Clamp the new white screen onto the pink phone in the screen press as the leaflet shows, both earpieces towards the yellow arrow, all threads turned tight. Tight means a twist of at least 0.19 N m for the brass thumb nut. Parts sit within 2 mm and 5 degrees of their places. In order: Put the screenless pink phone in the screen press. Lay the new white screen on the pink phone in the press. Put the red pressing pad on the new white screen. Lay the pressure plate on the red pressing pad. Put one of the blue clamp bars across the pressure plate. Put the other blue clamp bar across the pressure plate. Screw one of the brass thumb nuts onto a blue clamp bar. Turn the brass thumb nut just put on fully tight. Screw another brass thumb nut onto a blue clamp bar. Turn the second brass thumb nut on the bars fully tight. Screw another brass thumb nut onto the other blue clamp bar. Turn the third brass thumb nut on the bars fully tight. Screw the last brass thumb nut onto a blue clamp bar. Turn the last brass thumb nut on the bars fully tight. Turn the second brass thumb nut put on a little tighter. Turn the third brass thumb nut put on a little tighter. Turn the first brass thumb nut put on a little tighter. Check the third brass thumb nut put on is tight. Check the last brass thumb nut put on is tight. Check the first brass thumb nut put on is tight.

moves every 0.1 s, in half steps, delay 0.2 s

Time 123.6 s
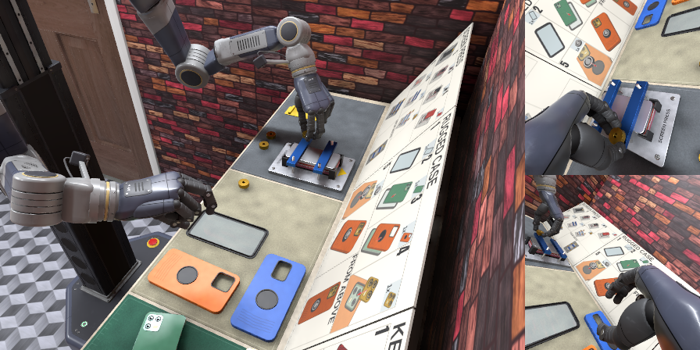C541 R466620366550585515581447525038t515520625i524573625m506573625r490540566l479539559e373623400 L522639452500600500478500598018t515470624i524437625m506438625r490458557l478458551e453614503

L496500499502606501500t499488496i499507498m500507497r500499499
L496500499502606501500
L497500500502608501500
L497498500500606500500t500486496
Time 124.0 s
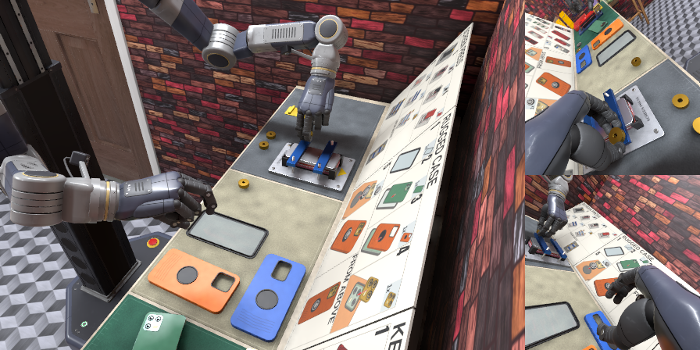C541 R466620366550585515581447525038t515520625i524573625m506573625r490540566l479539559e373623400 L522639452500600500555499584018t515471624i524437625m506438625r490457556l478458551e472601503

L497498500499582502500
L497498500500540500500t500485496m500508497
hold
hold
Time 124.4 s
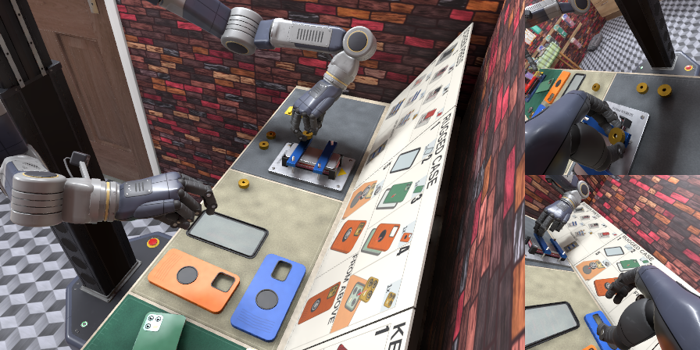C541 R466620366550585515581447525038t515520625i524573625m506573625r490540566l479539559e373623400 L522639452500600500592500540018t515471624i524437625m506438625r490457556l478458551e482591495

hold
L497500500500456500500t500492498i499503499m500504499e480518525
L497500500500412500500t501500500i500499500m500501500
L497498500500394500500t501501500i500498500m500499500
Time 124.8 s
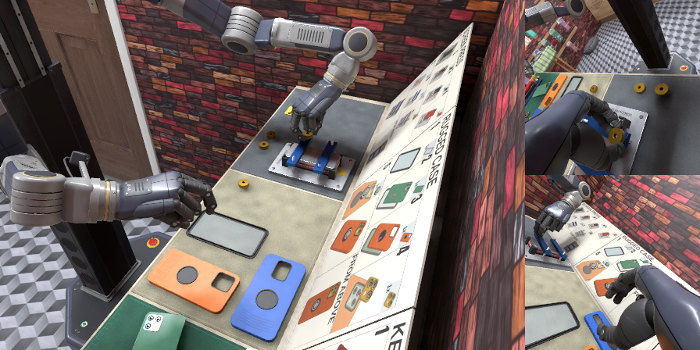C541 R466620366550585515581447525038t515520625i524573625m506573625r490540566l479539559e373622400 L522639452500600500590500544018t514471624i524438625m506438625r490457556l478458551e482591495

L499500502500392500500t501503500i500497500m500497500
L500500500500394500500t501503500i500496500m500496500
L500498500500394500500t500506500i500493500m500493499r500501502l500501501
L498498499498394499500t500504500r500503503l501503503e410556493
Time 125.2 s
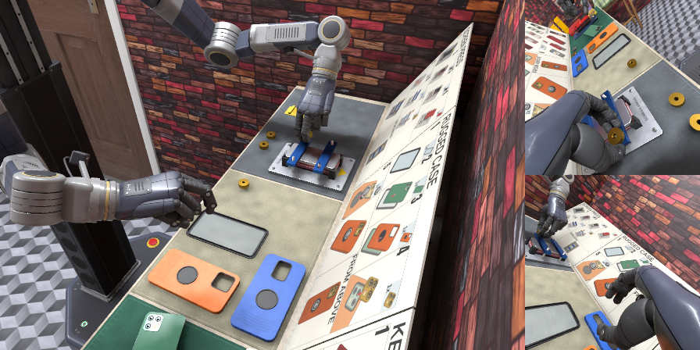C541 R466620367550585515581447525038t515520625i524573625m506573625r490540566l479539559e373622400 L522639452500600501523499597024t514474624i524434625m506434626r490457556l478458551e464607504

L498498499498396499500r500502506l500501504
L497498498500396500500r500501504l500501503
L498498499500394500500r500500503l501501506
L498498499501394498500r500500502
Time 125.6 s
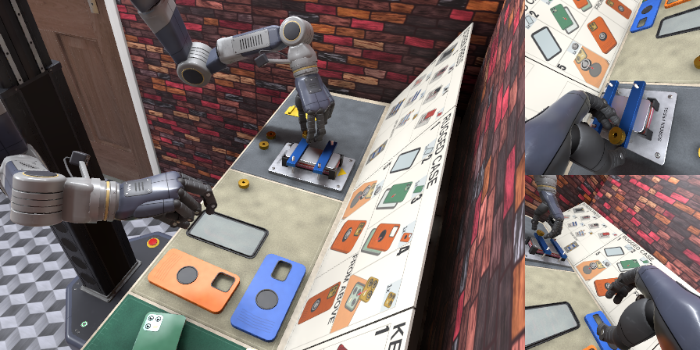C541 R466620367550585515581447525038t515520625i524573625m506573625r490540566l479539559e373622400 L522639452499600500446500584034t514477624i524429625m506428625r490460561l478460554e445618500

L497498500503396500500t501500500r500500502
L497500500502396501500r500500502
L498502499502396501500r500500502
L498500499503396500500r500500502
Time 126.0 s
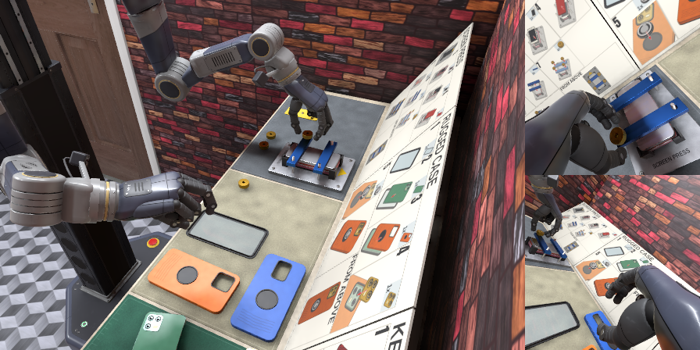C541 R466620366550585515581447525038t515520625i524573625m506573625r490540566l479539559e373622400 L522639452499600499402499520034t515478624i524428625m506428625r490460563l479461559e435622492

L498500499503394500500r500500502e569484485
L498500499502394501500
L498498499502402501500
L497496498503438500500
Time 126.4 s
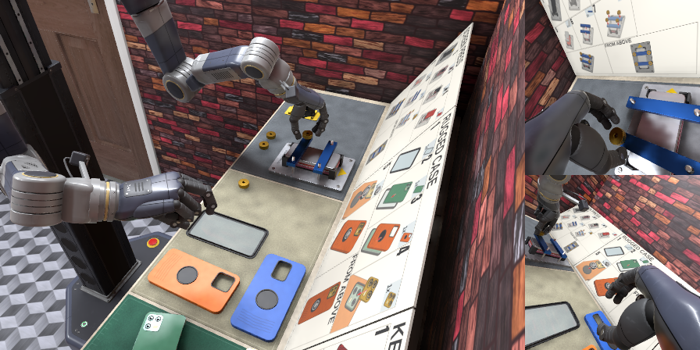C541 R466620366550585515581447525038t515520625i524573625m506573625r490540566l479539559e373622400 L522639452500600499412500453034t515478624i524428625m506428625r490460565l479461559e443620489

hold
L497498500502496501500
hold
hold
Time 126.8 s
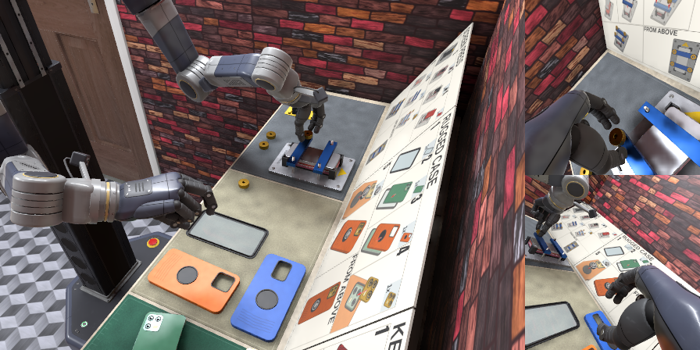C541 R466620366550585515581447525038t515520625i524573625m506573625r490540566l479539559e373622400 L522638452501600500435501424034t515478624i524428625m506428625r490460566l479461559e453617484

Lt500496500i500504500m501503500
Lt500490500i500510500m501510500
Lt500492498i500504499m500503499
Lt500499500i500502500m500501500
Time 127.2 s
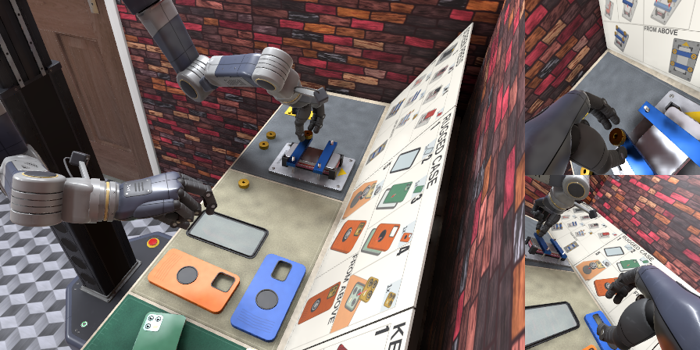C541 R466620366550585515581447525038t515520625i524573625m506573625r490540566l479539559e373622400 L522638452500600500436500424028t515474624i524432625m507431625r490460566l479461559e453617483

L499500502t500499500i500501500m499500500
Lt501485496i499508498m500508498r500500499l500499499
Lt503472490i498515495m499514495r500500497l500500497
Lt504466485i498516494m499516493l501500497
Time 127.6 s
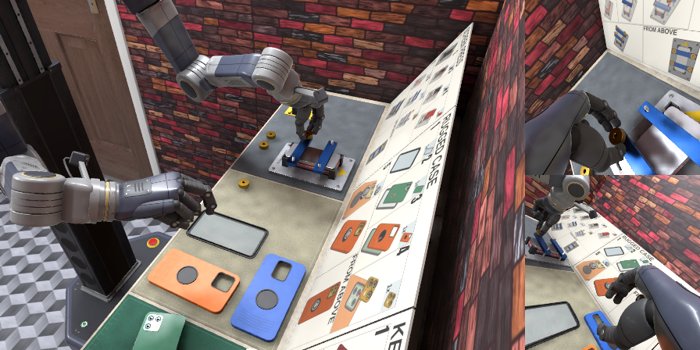C541 R466620366550585515581447525038t515520625i524573625m506573625r490540566l479539559e373622400 L522639452500600500435500424023t515473624i524435625m506434625r490460566l479461559e453617483

L499498502500508500500t504468487m499513495r500500497l501500497
L500498503499544502500t504470487r500500497l501499497
L500498503499584502500t503471488i497514495m500511495
L498498503498602499500t503473489i497512496m501510496r500500497l500500498
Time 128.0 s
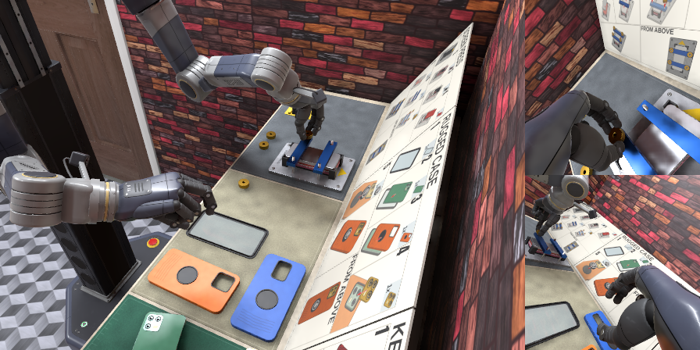C541 R466620366550585516581447525038t515520625i524573625m506573625r490540566l479539559e373622400 L522639452499600500425500433016t515469624i524438624m505438624r490460562l479461556e451618485

L499500502500606497500t502476491i497511497m501509497r500499497l500500498
L499500502500608497500t501478492i498511497m501508497l500500498e450510523
L500498500498608499500t500480493i498510497m500507497r500499498l500499498
L500500500498606499500t500482494m500507497r500499498
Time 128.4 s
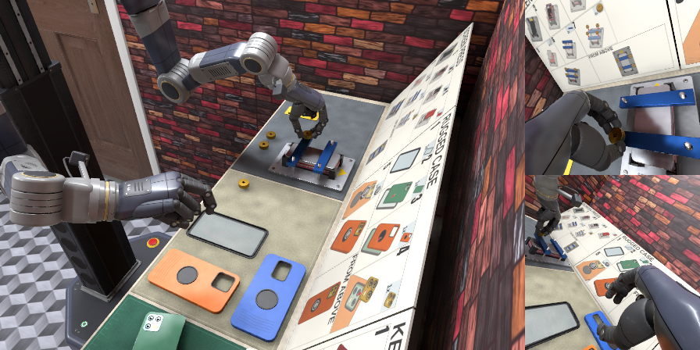C541 R466620366551585515581447525038t515520625i524573625m506573625r490540566l479539559e373623400 L522639452499600500400499505017t516469624i524437625m506438624r490459558l479460553e437622491

L500500500498606499500t500483494i498509497m500506497
L500498500498608499500t499484495m500505498r499499499l500499499
L498498499498608499500r499499499
L497498500498606499500t500481494m500506498
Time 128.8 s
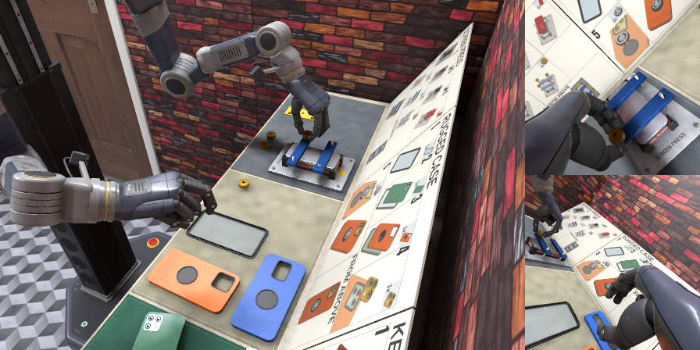C541 R466620366550585515581447525038t515520625i524573625m506573625r490540566l479539559e373623399 L522639452499600501434499575017t516470624i523437625m506438624r490459557l479459551e442619498

L497498500500606500500t500480493i499509497m500507497r500499499
L498498499500608500500i499510497
L498498499499608502500
L497498500499606502500
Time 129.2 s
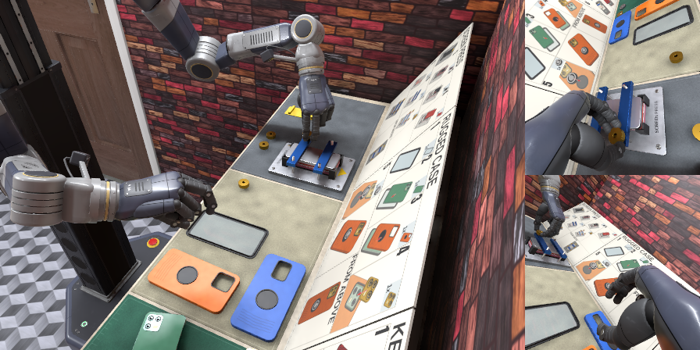C541 R466620367550585515581447525038t515520625i524573625m506573625r490540566l479539559e373623400 L522639452500600501509499600017t515470624i524437625m506437624r490458556l478459551e460609504

L497498500498604499500e584430478
L497498500498604499500
L497498500500598500500
L496498499500562500500
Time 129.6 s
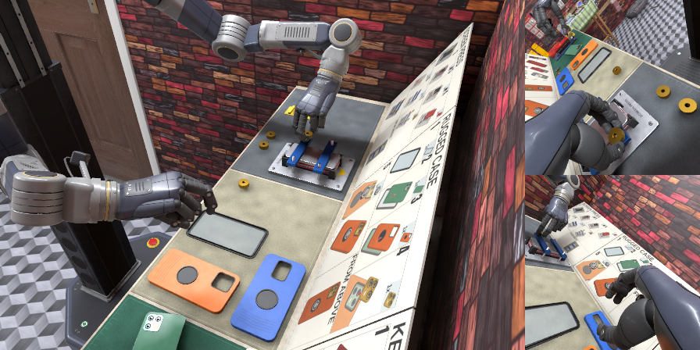C541 R466620366550585515581447525038t515520625i524573625m506573625r490540566l479539559e373622400 L522639452500600500577500563017t515469624i524438625m506437624r490457556l478459551e478595500

hold
hold
L497498500
hold
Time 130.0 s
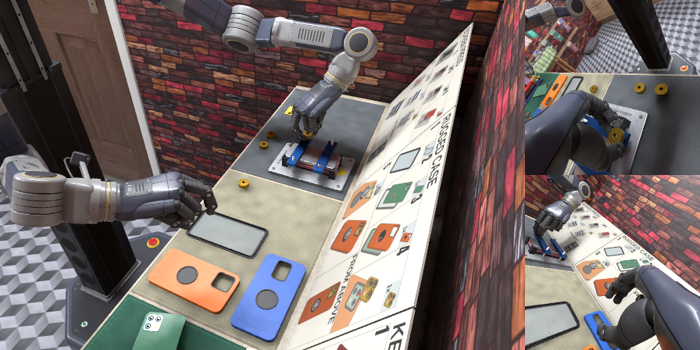C541 R466620366550585515581447525038t515520625i524573625m506573625r490540566l479539559e373622400 L522639452500600500592500540017t514470624i524438625m506437624r490457556l478459551e483590496

L496498499500492500500t502485496i498507498m500506498
L496498499500456500500t501495499i499502499m500502499
L497498500501416498500t500501500i500499500m500499500e453546543
L498498499501398498500t500502500i500498500m500498500
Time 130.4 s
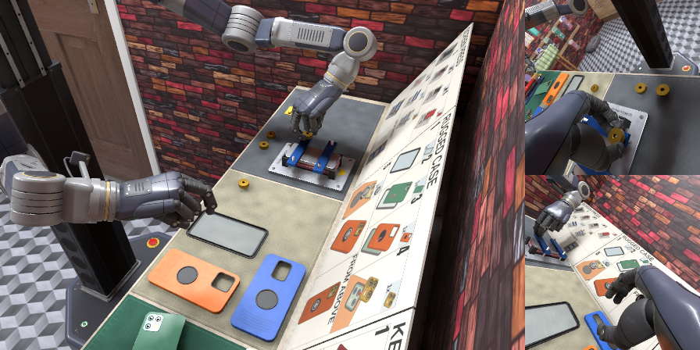C541 R466620366550585515581447525038t515520625i524573625m506573625r490540566l479539559e373622400 L522639452500600500585500552018t514471624i524438625m506437624r490457556l478459551e481593498

L498498499498394499500t500503500i500497500m500497500
L498500499498394499500t501504500i500496500m500496500
L498500499500394500500t501505500i500493500m500494500r500500503l500500503
L498498499500394500500t501504500r500501503l500501503
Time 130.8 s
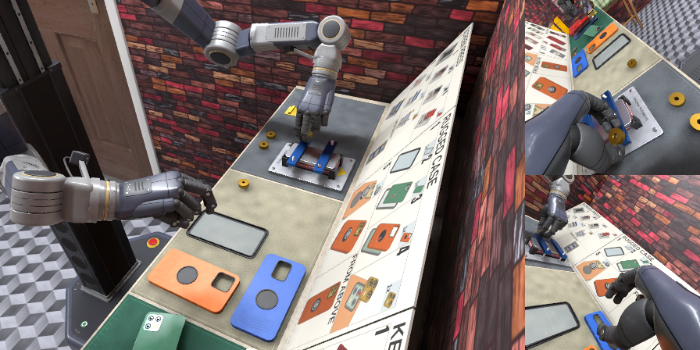C541 R466620367550585515581447525038t515520625i524573625m506573625r490540566l479539559e373622400 L522639452500600500523500597025t514474624i524435625m506433624r490457556l478459551e464607505

L497498500500394500500m500497501r500502507l501502506e413550481
L497498500500396500500r500501504l500501504
L498498499500396500500l500500503
L498498499500396500500r500500502l500500502
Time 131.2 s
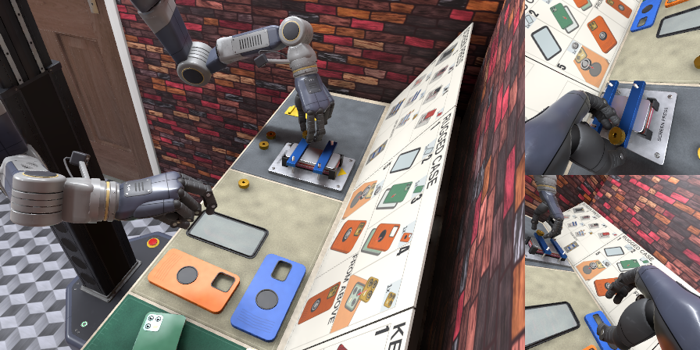C541 R466620366550585515581447525038t515520625i524573625m506573625r490540566l479539559e373623400 L522639452500600500446500584034t514477624i524429625m506428625r490459562l478460556e445618501

L498500499500396500500r500500502
L498500499503394500500
L498500499503394500500r500500502l501500501
L498500499502396501500
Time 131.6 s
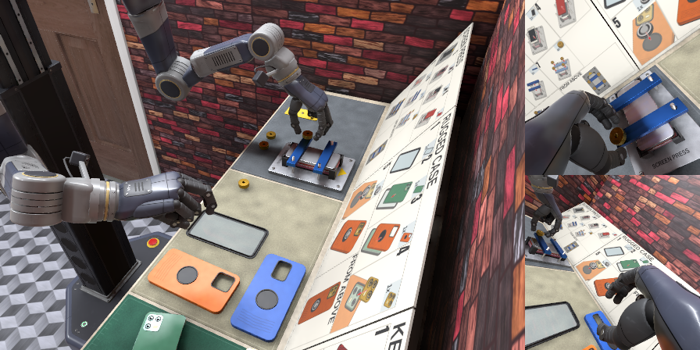C541 R466620366550585515581447525038t515520625i524573625m506573625r490540566l479539559e373623399 L522639452499600499402500520034t514478624i524429625m506428625r490459564l478460558e436622492

L498502499502396501500e569482485
L498500499502394501500r500501501l500501501
L498498499503400500500
L498498499504438501500
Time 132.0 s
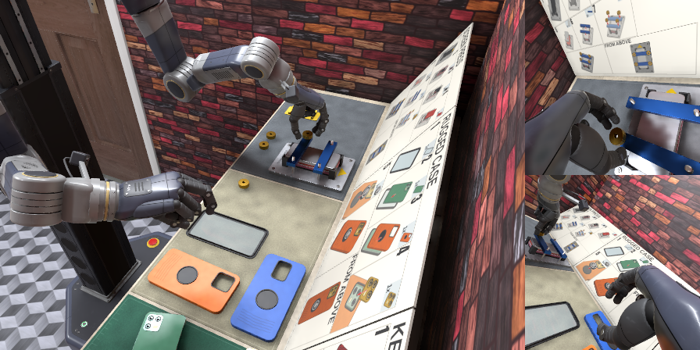C541 R466620366550585515581447525038t515520625i524573625m506573625r490540566l479539559e373622400 L522639452500600499417499444034t514478624i524429625m506428625r490459565l479460559e447619488

hold
L497498500500498503500
hold
L497500500500500500500t501497500i500503500m500504500
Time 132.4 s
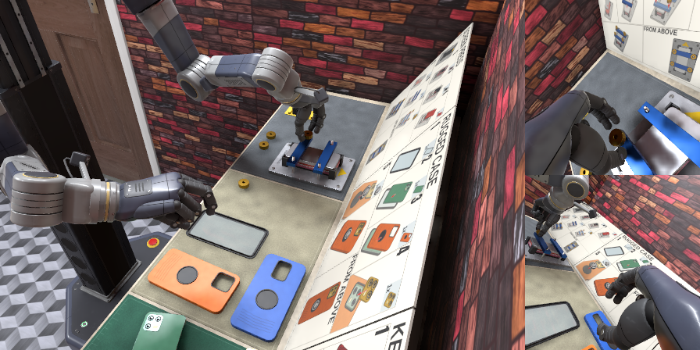C541 R466620366550585515581447525038t515520625i524573625m506573625r490540566l479539559e373622400 L522639452500600500435500424034t514478624i524429625m506428625r490460566l479461560e454616484

Lt501493500i500508500m500507500
Lt501492499i499503500m500504499r500500499l500500499
Lt500499500i500501500m500503500r500499500l501500500
Lt500503500i500504500m500505500
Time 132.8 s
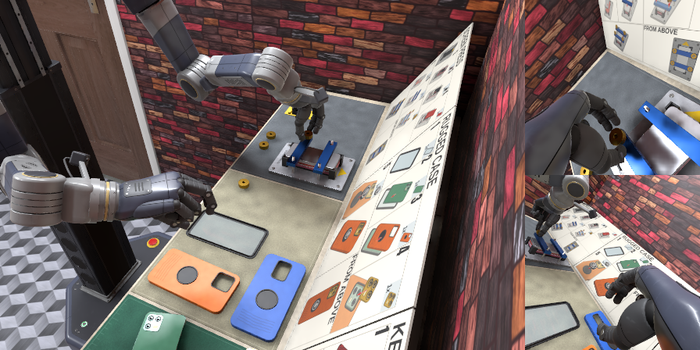C541 R466620366550585515581447525038t515520625i524573625m506573625r490540566l479539559e373622400 L522639452500600500435500424024t515473624i524434625m506434625r490460566l478461560e454616484

Li500504500m500504500r500500501
Lm500504500
Lt500493499i499502499m500503499r500501500
Lt502479494i499508497m500509496r500500497l500500498
